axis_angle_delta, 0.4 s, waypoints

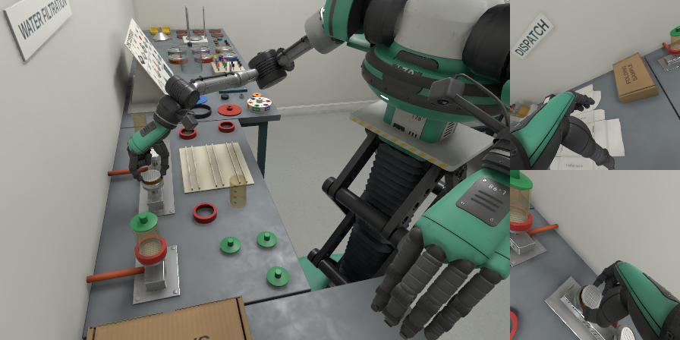R 556 -324 95, 1 -1 -100, 99 -11 1, 26, tips 15 18 124, 15 74 125, 7 43 70, -9 40 63, -21 39 57. L 440 270 287, 1 0 -100, -100 0 -1, 96, tips 15 12 123, 21 -106 124, 4 -106 125, -13 -107 122, -28 -104 102. Camera 714 330 585, -48 -64 -60, -82 57 3

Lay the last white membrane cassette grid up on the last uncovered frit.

right position: 0.0 0.0 -0.2; rotation: -0.89 0.20 -0.41 0.1; gripper: 1.1; thumb: 0.0 0.3 -0.1; index: 0.1 -0.4 0.0; middle: 0.0 0.0 0.1; ring: 0.0 0.0 0.0; little: 0.0 0.0 0.0
